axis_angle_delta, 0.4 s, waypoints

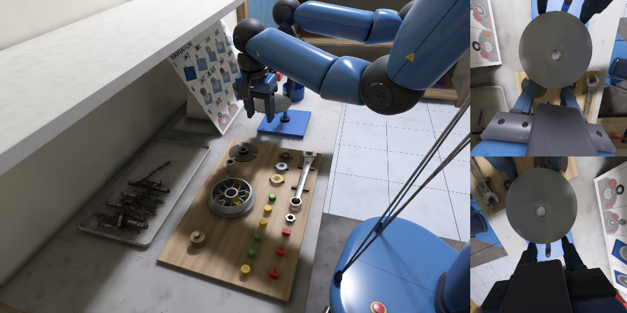R 524 -48 127, 0 16 -99, 100 3 0, 50. L 520 84 123, 0 -16 -99, -100 -3 0, 51. Base. Camera 164 693 544, 47 -62 -62, -84 -54 -9

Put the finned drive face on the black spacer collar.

right position: -0.1 -1.9 1.2; rotation: 0.91 0.06 0.40 1.2; gripper: 5.0
left position: -0.2 -3.1 1.2; rotation: -0.51 -0.19 0.84 1.2; gripper: 5.0
base: 0.0 0.0 0.0
